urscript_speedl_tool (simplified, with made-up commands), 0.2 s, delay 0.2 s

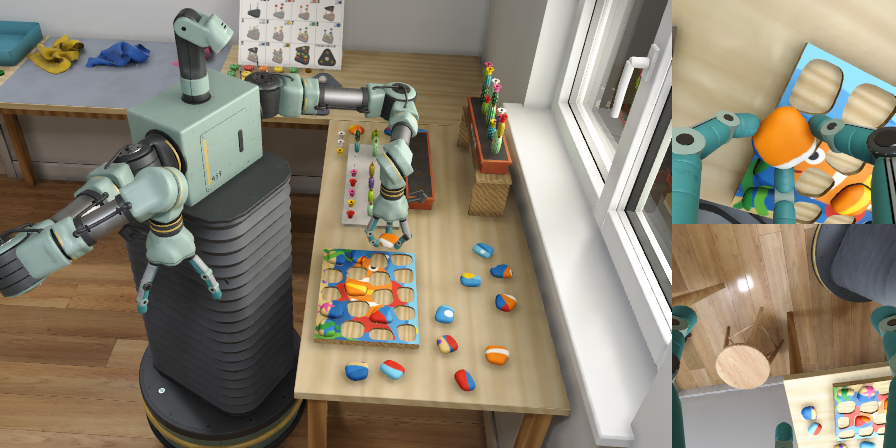R -293 919 931, 0 100 0, 69 0 73, 142, tips 0 -82 147, 71 41 147, -71 41 147. L 163 1109 1311, 0 100 0, 78 0 -63, 45, tips 0 30 146, 27 -15 146, -26 -15 146. Base. Camera 1181, 2 63 78, 100 -2 0

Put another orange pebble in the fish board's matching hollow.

right: speedl(in_tool([-0.001, -0.003, 0.001, 0.00, 0.00, 0.00]), a=5)
right: rq_move(0)
right: set_thumb([0.000, 0.000, 0.000])
right: set_index([0.000, 0.000, 0.000])
right: set_middle([0.000, 0.000, 0.000])
left: speedl(in_tool([-0.135, -0.050, 0.036, 0.00, -0.02, -0.36]), a=5)
left: rq_move(201)
left: set_thumb([0.000, 0.000, 0.000])
left: set_index([0.000, 0.000, 0.000])
left: set_middle([0.000, 0.000, 0.000])
set_base([0.000, 0.000, 0.00])
